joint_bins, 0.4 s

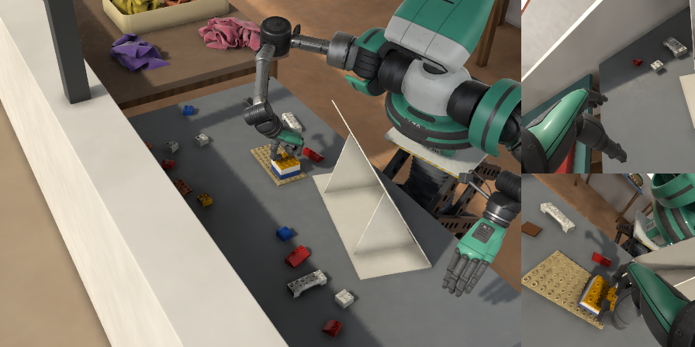R joints 120 68 -115 111 -58 98 57, 374 -273 59, 2 0 -100, -96 28 -2, 15, tips 17 26 107, 17 69 108, 6 44 71, -10 41 63, -22 39 57. L joints 13 64 23 127 62 -88 24, 473 364 148, 0 1 -100, -100 0 0, 96, tips 15 12 123, 21 -106 124, 4 -106 125, -13 -107 122, -28 -104 102. Torso joints 150. Base. Camera 1455 724 1189, -54 -56 -63, -72 70 0

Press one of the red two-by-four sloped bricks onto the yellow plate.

129 129 130 128 129 131 129 57 128 128 128 128 128 128 128 128 131 128 128 129 127 128 129 128 128 128 128 128 128 128 255 128 128 128 128 128 128 128 128 128 128 128 128 128 128 128 128 128 128 128
